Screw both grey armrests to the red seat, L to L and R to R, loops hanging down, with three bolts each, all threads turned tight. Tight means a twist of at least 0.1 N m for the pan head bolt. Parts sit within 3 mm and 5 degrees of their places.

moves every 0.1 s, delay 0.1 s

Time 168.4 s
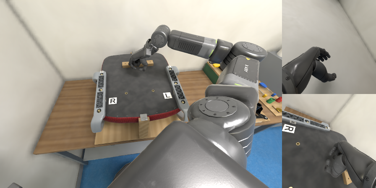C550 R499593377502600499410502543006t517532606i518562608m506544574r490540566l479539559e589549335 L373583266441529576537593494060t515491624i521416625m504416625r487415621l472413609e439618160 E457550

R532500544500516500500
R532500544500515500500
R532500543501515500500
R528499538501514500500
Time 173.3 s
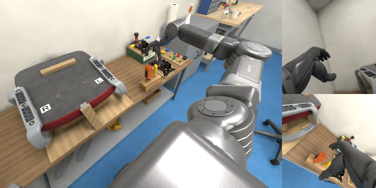C550 R521593407500600500432500573096t515487623i523606624m506606625r490540566l479539559e591548333 L373583266441529575537593494060t515491624i521416625m504416625r487415621l472413609e439618160 E457550

hold
hold
hold
E495490
E486473
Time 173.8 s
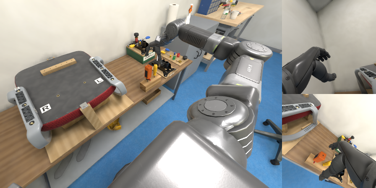C550 R521593407500600500432500573096t515487623i523606624m506606625r490540566l479539559e591548334 L372583266441529575537593494060t515491624i521416625m504416625r487415621l472413609e439618160 E457550

E479459
E480461
hold
hold
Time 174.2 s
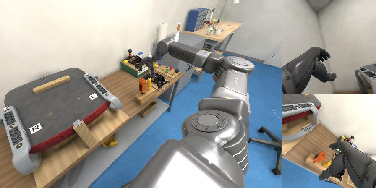C542 R509596405500600500427500568096t515487623i523606624m506606625r490540566l479539559e584551337 L370586255436529571537593496060t515491624i521416625m504416625r487415621l472413609e444621154 E453542

hold
hold
hold
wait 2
R492512507t500505501i500492501m500494500
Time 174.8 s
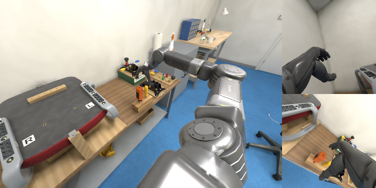C540 R505597405500600500425500567096t515487623i523606624m506606625r490540566l479539559e582552338 L370587252435529570537593497060t515491624i521416625m504416625r487415621l472413609e445622152 E452540

R485526515t500511501i500486501m500489500
R482533518500501500500t500511501i500486501m500488500
R483530518t500513500i500489500m500488500
R489518511t500506500i500495500m500495500
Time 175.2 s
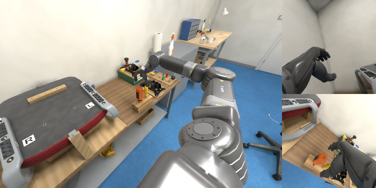C540 R501606410500600499426501567083t515497624i523593625m506597625r490540566l479539559e576557342 L370587252435529570537593497060t515491624i521416625m504416625r487415621l472413609e445622152 E452540

Rt500506500i500497500m500495500
Rt500504500m500498500
Rt500508500i500497500m500496499r500500497l500500498
Rt500501500i501500500m500499500r499500500l500500501
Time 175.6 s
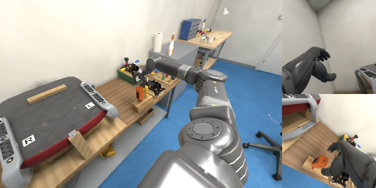C540 R498611413500600500426500567068t515505624i523588626m506589625r490540566l479539559e572560343 L370587252435529570537593497060t515491624i521416625m504416625r487415621l472413609e445622152 E452540

Rm500499500l500500501
R499506500i500501500r500500501l500500501
R499518501
R499528500
